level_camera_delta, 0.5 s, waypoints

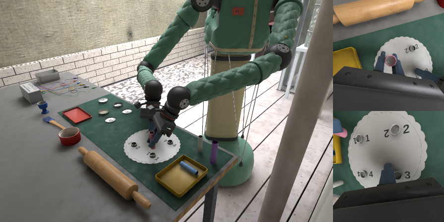R -77 577 817, -5 88 -48, -83 23 51, 0. L -70 517 681, -52 84 -14, -27 0 96, 19. Camera 595, -1 49 87, 100 2 0

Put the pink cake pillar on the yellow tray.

R501505500501500500500 L571498391500472500481
